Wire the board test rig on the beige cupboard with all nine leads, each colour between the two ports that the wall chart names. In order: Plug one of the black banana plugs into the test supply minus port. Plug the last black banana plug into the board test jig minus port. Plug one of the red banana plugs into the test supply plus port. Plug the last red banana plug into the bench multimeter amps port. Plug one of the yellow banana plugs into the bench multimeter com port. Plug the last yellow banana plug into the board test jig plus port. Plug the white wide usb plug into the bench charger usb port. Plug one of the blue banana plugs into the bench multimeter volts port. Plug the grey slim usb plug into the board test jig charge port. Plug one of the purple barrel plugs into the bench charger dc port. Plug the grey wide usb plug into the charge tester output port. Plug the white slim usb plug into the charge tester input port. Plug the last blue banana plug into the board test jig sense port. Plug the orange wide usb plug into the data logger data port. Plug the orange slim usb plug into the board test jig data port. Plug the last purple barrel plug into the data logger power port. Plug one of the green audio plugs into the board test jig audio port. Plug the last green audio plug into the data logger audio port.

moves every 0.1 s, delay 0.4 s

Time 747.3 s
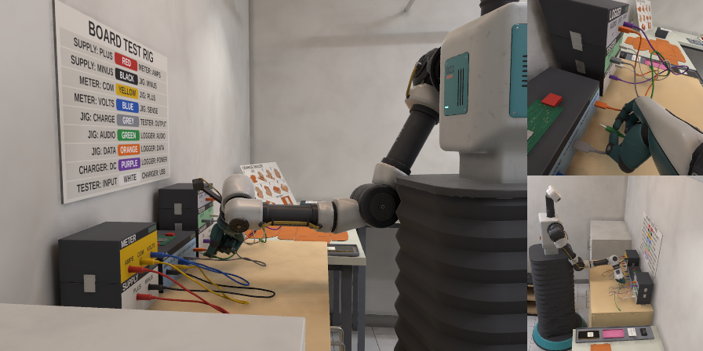C504 R465572525456590500518509598000t519536606i519555608m507545563r490543556l478542551e562534495

R492497501500497492500
R488495502500496489500
R488496501500496488500
R490496501500496490500
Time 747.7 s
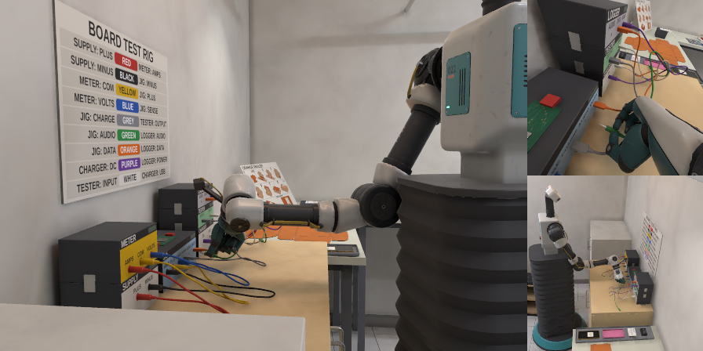C504 R466572525456590500518509598000t519536606i519555608m507545563r490543556l478542551e562534495

R493497500500497492500
R497497500
hold
hold
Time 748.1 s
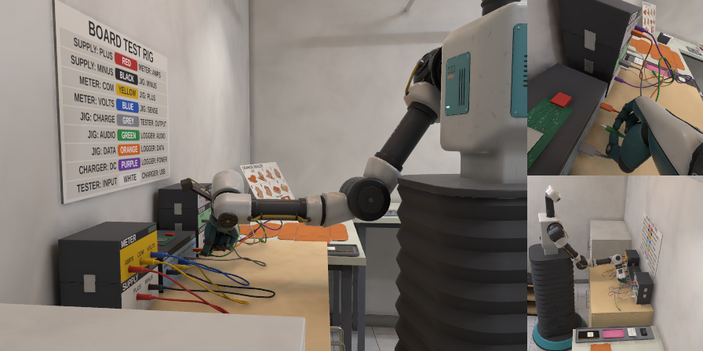C504 R462572526468595498514507599000t519536606i519555608m507545563r490543556l478542551e554529496

hold
Rt501503499i501495497m500499500
R500498499
R497498500
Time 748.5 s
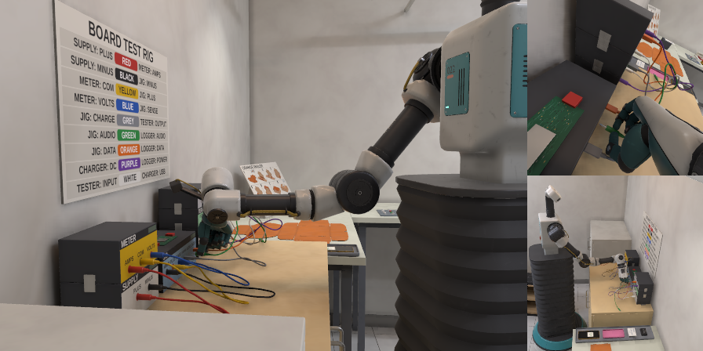C504 R460571526475597497512506599000t519536606i519555608m507545563r490543556l478542551e550526497

R495498500
R495498500
R497498500
hold
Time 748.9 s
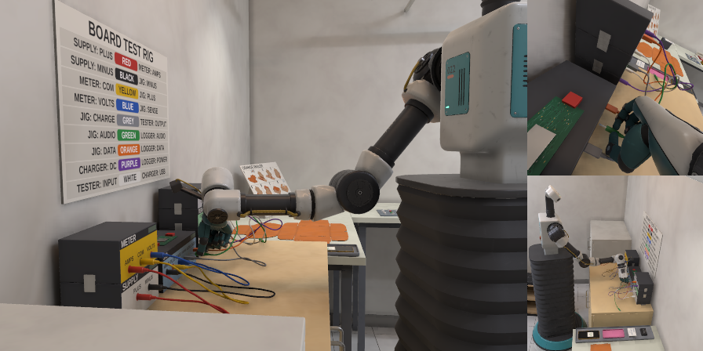C504 R460571526474597497512506599000t519536606i519555608m507545563r490543556l478542551e550526497

Rt501505498i500495497
R499498499t501506497i501494496
Rt501507497i501493496
Rt501508496i501492495
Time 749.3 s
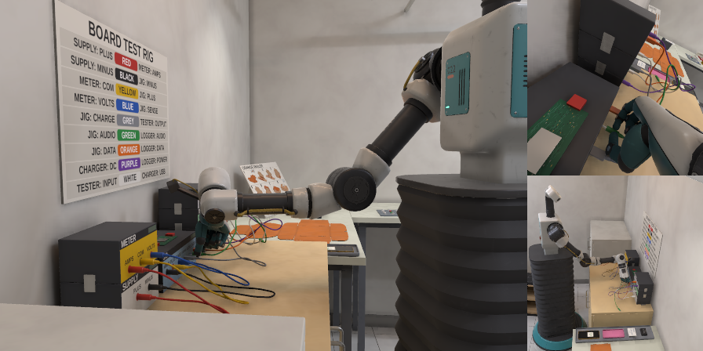C504 R458571527474597498512506599000t519536607i519555608m507545563r490543556l478542551e548525497

Rt502511494i502489493
Rt503517490i504484489
Rt503519488i504482487
Rt503520488
hold
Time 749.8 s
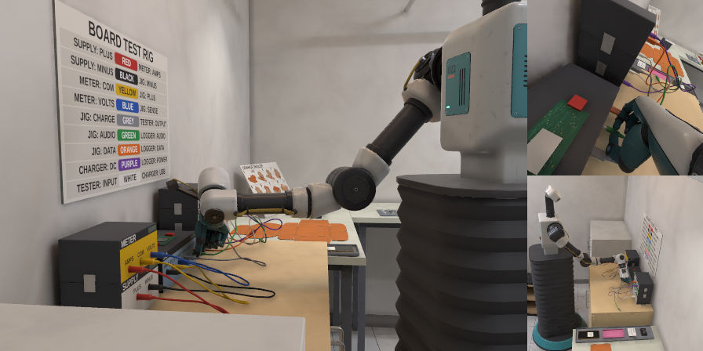C504 R458571527474597498512506599000t518536607i519555608m507545563r490543556l478542551e548524497

R498498499i504481486
R496499500m500501499
R495498500
R494498499
R494498499
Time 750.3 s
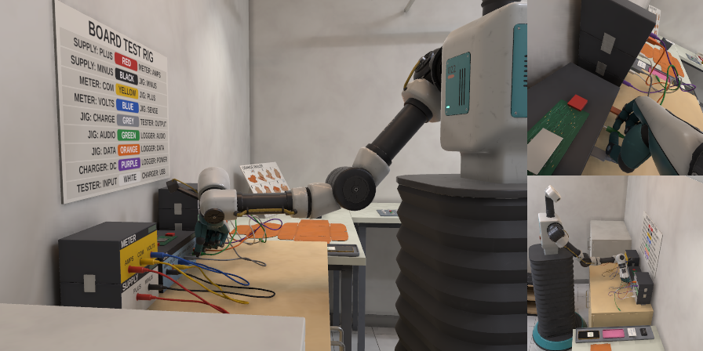C504 R458571527474597498512506599000t518536607i519555608m507544563r490543556l478542551e548524497

R493497498
R493496499
R493495498
R492497498
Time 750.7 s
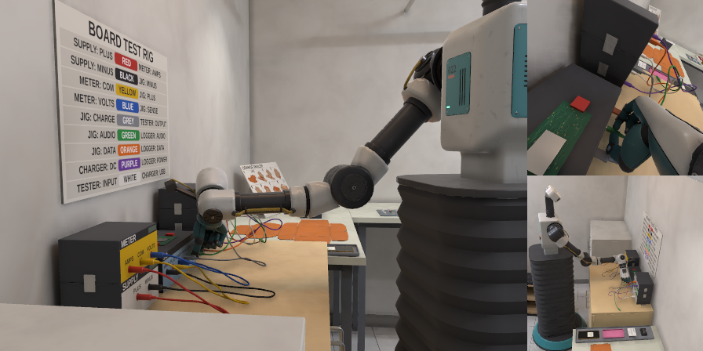C504 R457571527475597498513506599000t518537606i519555608m507545562r490543556l478542551e546523497

R492499498
hold
R495498499500499500500
R496497499
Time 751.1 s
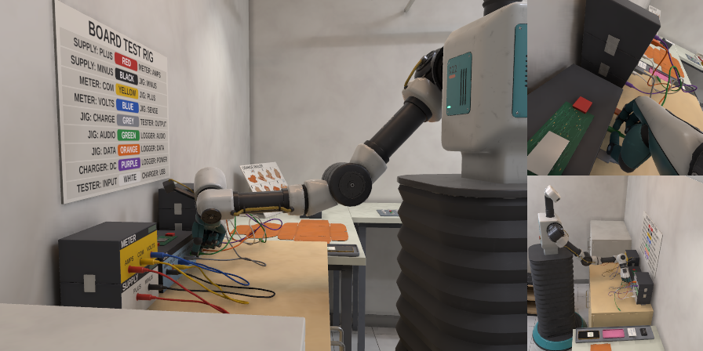C504 R456571527475597498513506599000t517537606i519555609m507545562r490543556l478542551e545522497

hold
hold
R498498499t502510495i502489493
R500498499499500500500t501500500i500499500
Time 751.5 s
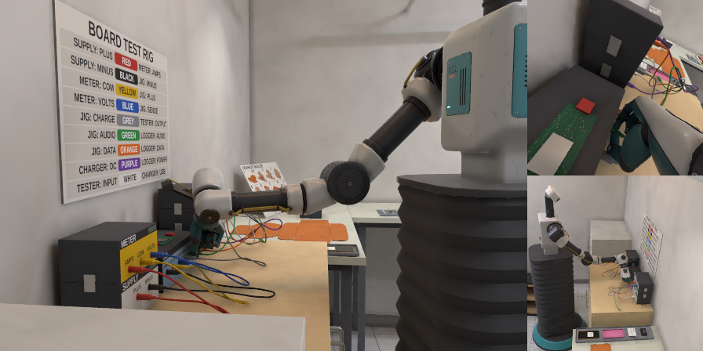C504 R455571527475597498513506599000t517537606i519555609m507545562r490543556l478542551e544521497

R500498498t500498500i499502500
R500498498499500500500t499496500i498504499
R501499497499500500500t499495501i499504499
Rt500498500i500503500
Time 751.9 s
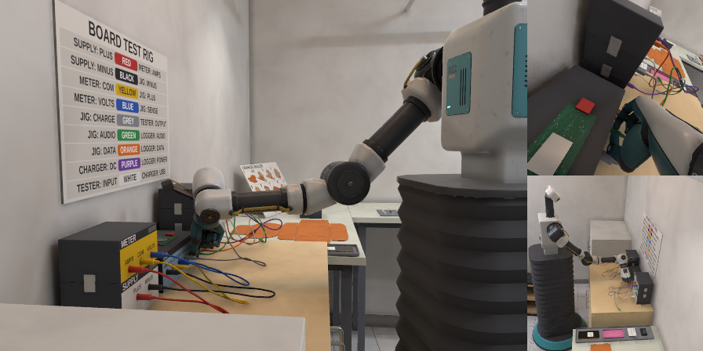C504 R455571527475597498512506599000t518537606i520555609m507545562r490543556l478542551e544521497

R505498499i500503501
R508497499
R511495498500500502500t500501500
R512493498501500504500
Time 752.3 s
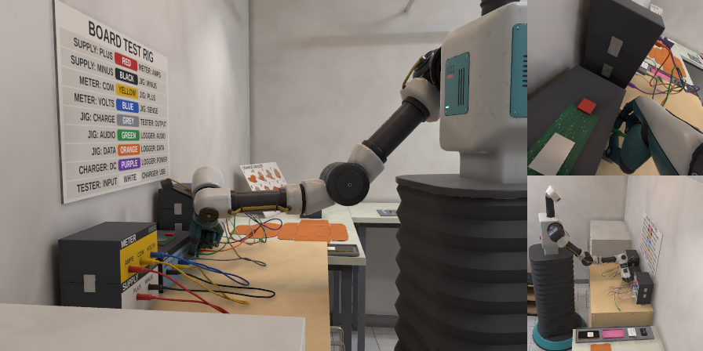C504 R455571526475597496512507599004t517533607i518558608m507545562r490543556l478542551e545522497

R512489498502500508500
R513484499503501511500i500501500m500499504r500499502l500499501
R514481500505501513500i500501499m500498507r500500504l500499503
R514481501506501512500i500500499m500499508r500499504l501497504
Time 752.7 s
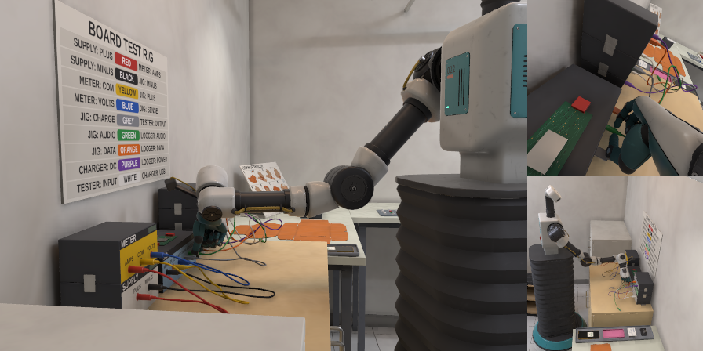C504 R457570526473596496512507599005t517533606i518560609m507545562r490543556l478542551e547524497

R510487500505500508500t500499500m500499507r500498506l501498505
Rm500500505r500498505l500500503
Rr500500503l500500503
Rr500500502l500500503
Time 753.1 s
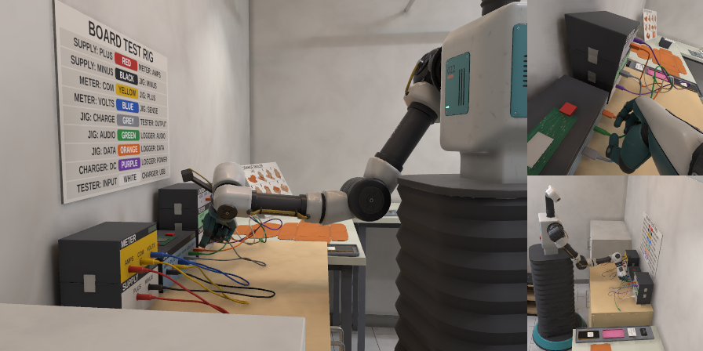C504 R462565527460592501512504599004t517534607i518561608m507544567r490542559l478541553e556530496

Rr500500502
hold
hold
Rl501500500
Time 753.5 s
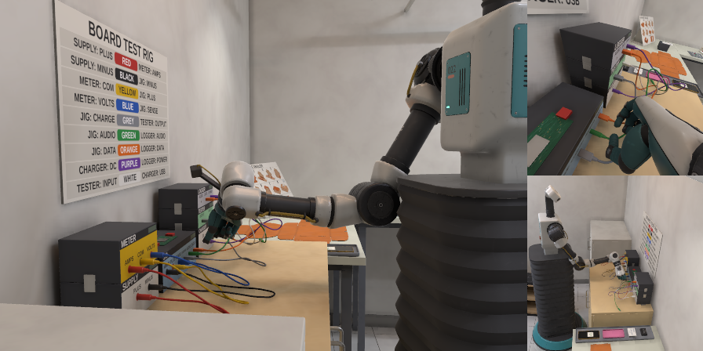C504 R463563527456590504512502599004t517533607i518561608m507544573r490541564l478539557e560533495

Rm500500501
R501497499
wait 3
R505486501501501500500t500495501i499505500
R510473504
